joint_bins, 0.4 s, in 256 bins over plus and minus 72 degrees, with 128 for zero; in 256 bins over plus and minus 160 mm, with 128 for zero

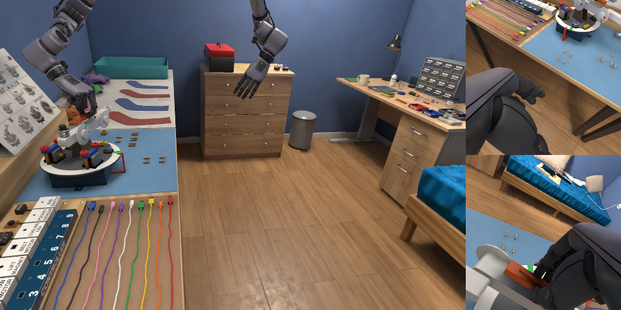R joints -16 46 103 81 -68 -70, 329 -379 208, -1 4 -100, 33 94 4, 11, tips 15 33 124, 21 58 126, 5 58 125, -12 43 56, -28 40 51. L joints -35 26 138 51 -86 0, 180 211 269, -53 -26 -81, -77 55 32, 96, tips 15 12 123, 26 -105 124, 5 -106 125, -16 -106 122, -40 -102 103. Torso joints 772. Base. Camera 1363 -75 568, -87 19 -46, 19 98 5

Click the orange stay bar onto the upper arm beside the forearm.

130 125 127 125 127 129 0 128 128 128 128 128 128 128 128 128 128 128 128 128 128 128 128 128 128 128 128 128 255 128 128 128 128 128 128 128 128 128 128 128 128 128 128 128 128 128 128 128
